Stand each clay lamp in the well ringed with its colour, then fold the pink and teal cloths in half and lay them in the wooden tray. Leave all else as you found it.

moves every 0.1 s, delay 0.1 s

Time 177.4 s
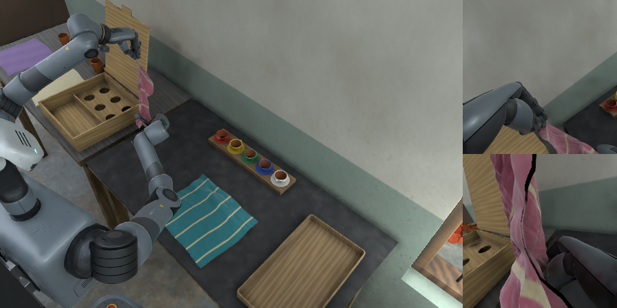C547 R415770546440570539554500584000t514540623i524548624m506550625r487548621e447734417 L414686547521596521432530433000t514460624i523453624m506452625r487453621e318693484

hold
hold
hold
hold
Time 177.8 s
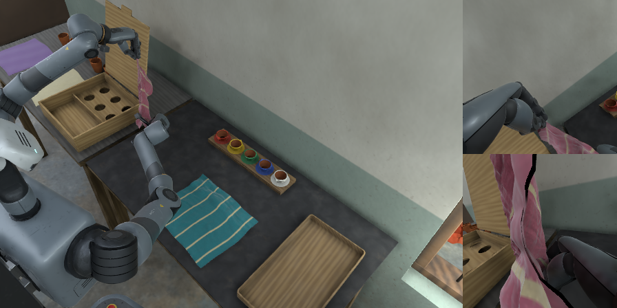C547 R415770546440570539554500584000t514540623i524548624m506550625r487548621e447734417 L414686547521596521432530433000t514460624i523453624m506452625r487453621e318693484

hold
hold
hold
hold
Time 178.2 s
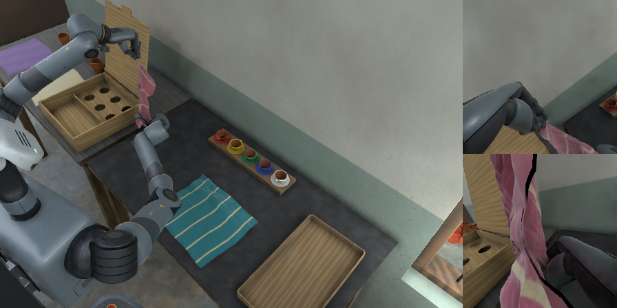C547 R415770546440570539554500584000t514540623i524548624m506550625r487548621e447734417 L414686547521596521432530433000t514460624i523453624m506452625r487453621e318693484

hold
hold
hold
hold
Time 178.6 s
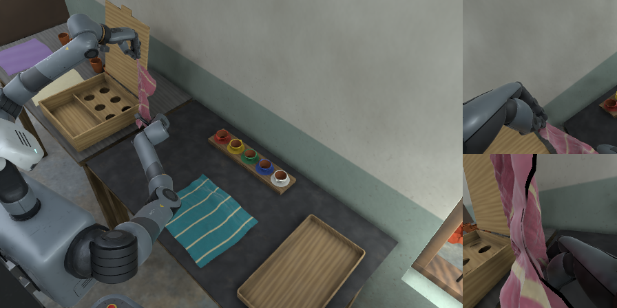C547 R415770546440570539554500584000t514540623i524548624m506550625r487548621e447734417 L414686547521596521432530433000t514460624i523453624m506452625r487453621e318693484

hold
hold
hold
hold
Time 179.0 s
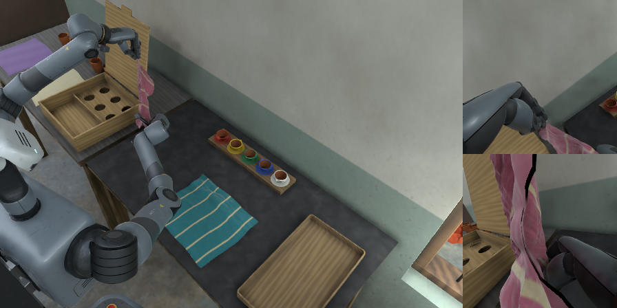C547 R415770546440570539554500584000t514540623i524548624m506550625r487548621e447734417 L414686547521596521432530433000t514460624i523453624m506452625r487453621e318693484

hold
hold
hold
R500498499
R500496499
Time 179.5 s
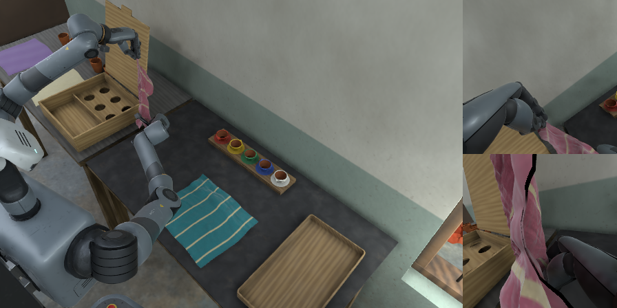C547 R415770546440570539554500584000t514540623i524548624m506550625r487548621e447734417 L414686547521596521432530433000t514460624i523453624m506452625r487453621e318693484

R500494499
R500493499
R500492499
R499490498
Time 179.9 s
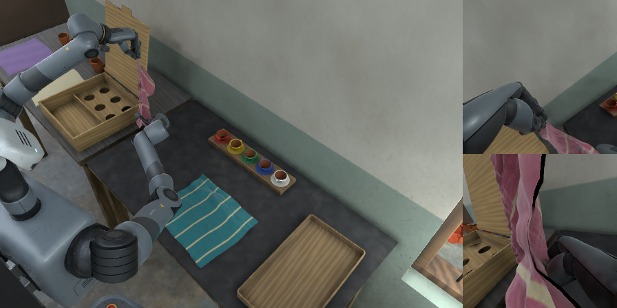C547 R415769546440570539554500584000t514540623i524548624m506550625r487548621e447733417 L414686547521596521432530433000t514460624i523453624m506452625r487453621e318693484

R499489498
R499488498
R499487497
R500486497m500484491
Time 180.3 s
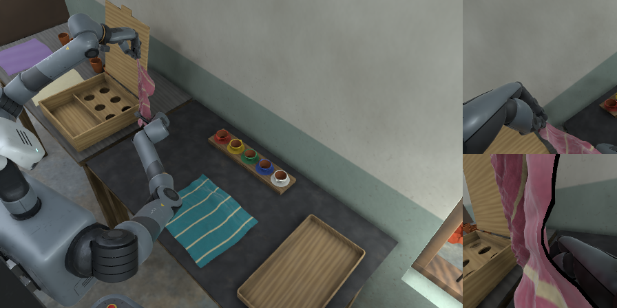C547 R415769547440570538554500584000t514541623i524547624m506551626r487548621e447733417 L414686547521596521432529433000t514460624i523453624m506452625r487453621e319693484

R500497497
hold
hold
hold
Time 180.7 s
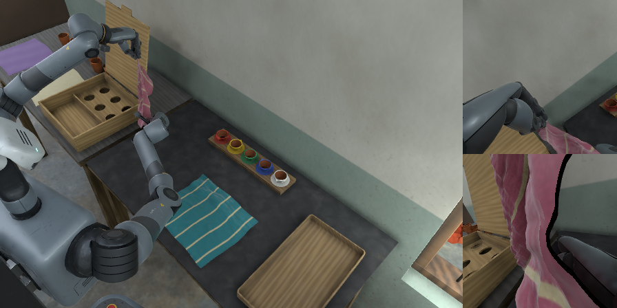C547 R415768547440570539554500584000t513541623i523547624m506552627r487548621e447733417 L414686547521596521432529433000t514460624i523453624m506452625r487453621e319693484

hold
R500496497
hold
hold
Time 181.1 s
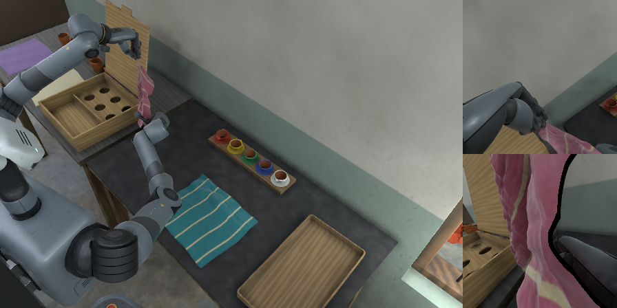C547 R415769547440570539554500584000t513541623i523547624m506552627r487548621e447733417 L414686547521596521432529433000t514460624i523453624m506452625r487453621e318693484

hold
hold
R500494498
R500491498
R500490498
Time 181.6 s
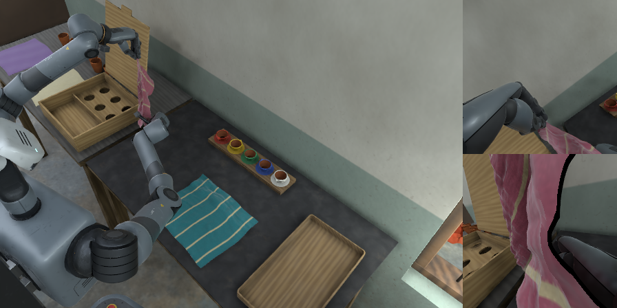C547 R415768547440570539554500584000t513541623i523547624m506552627r487548621e447733417 L414686547521596521432529433000t514460624i523453624m506452625r487453621e318693484

R500488497
R500487497
R499485497 L499496495
R499484496
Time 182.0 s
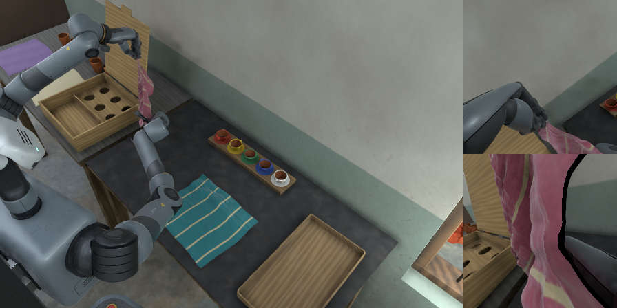C547 R415768547440570538554501584000t513541623i523547624m506552627r487548621e448733417 L415686548521596521432529433000t514460624i523453624m506452625r487453621e318693484

R500483496
R500483496t510538478
R499481496
R499480496
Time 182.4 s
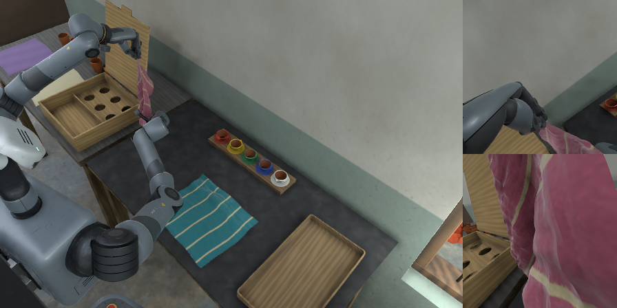C547 R415767547440570538554501584000t511542622i523546624m506554628r487548621e448733417 L415687548521596520432529433000t514460624i523453624m506452625r487453621e319693484

R500479496m500480488
R499496495
R499499495t515535480i499487492r500499500
hold
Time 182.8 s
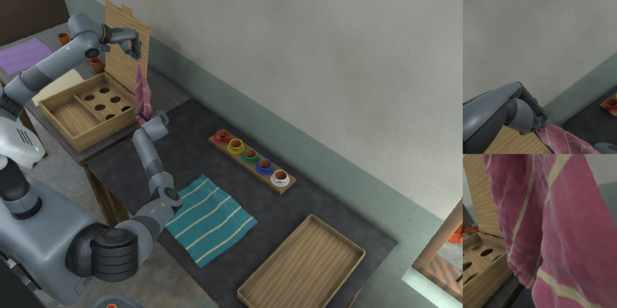C547 R414766547439569539554500584000t507545621i523537619m506556629r487549621e448733418 L414686547521596521432529433000t514460624i523453624m506452625r487453621e318693484

hold
hold
hold
hold
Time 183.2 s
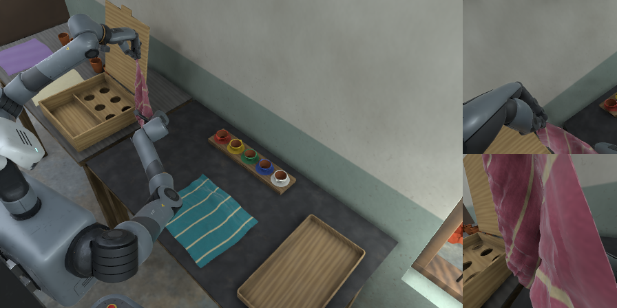C547 R415766547440570539554500584000t507545621i523537619m506556629r487548621e448733417 L414686547521596521432529433000t514460624i523453624m506452625r487453621e318693484

hold
hold
hold
hold
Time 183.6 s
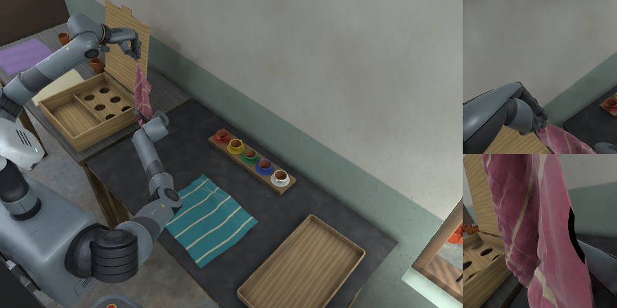C547 R415766546440570539554500584000t507545621i523537619m506556629r487548621e448733417 L414686547521596521432529433000t514460624i523453624m506452625r487453621e318693484

hold
hold
hold
hold
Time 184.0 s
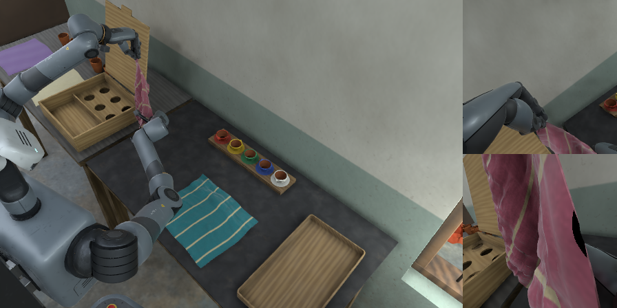C547 R415766546440570539554500584000t507545621i523537619m506556629r487548621e448733417 L414686547521596521432529433000t514460624i523453624m506452625r487453621e318693484

hold
hold
R498498498 L499499497
R495500498 L499501497
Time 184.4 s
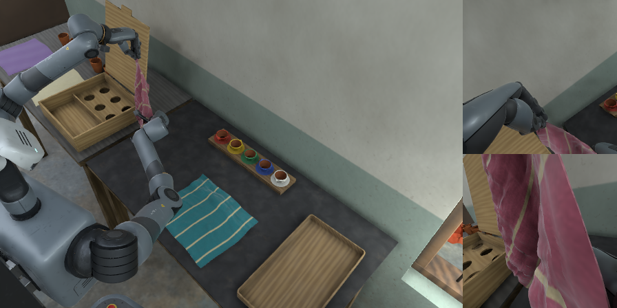C547 R415766546440570539554500584000t507545621i523537619m506556629r487548621e448733417 L414686547521596521432530433000t514460624i523453624m506452625r487453621e318693484

R490504497e498500500 L499504498
R487508497t515533481e498499501 L500507498
R486510498e497498502 L500510498
R485511498e495498502 L500512498
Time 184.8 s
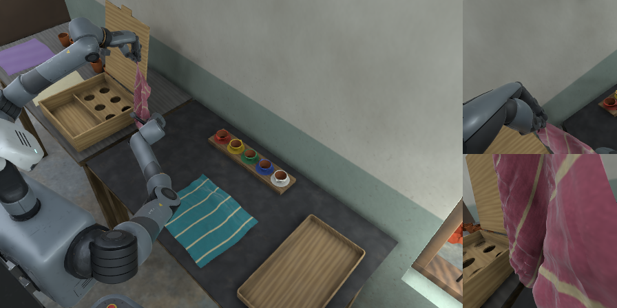C547 R410769546440570539554500584000t507547620i523537619m506557629r487548621e446733418 L414690547521595521432530433000t514460624i523453624m506452625r487453621e317694483

R489509498e496498502 L499511499
R493506499e497498501 L499509500
Re498499501 L500507500
L500504499
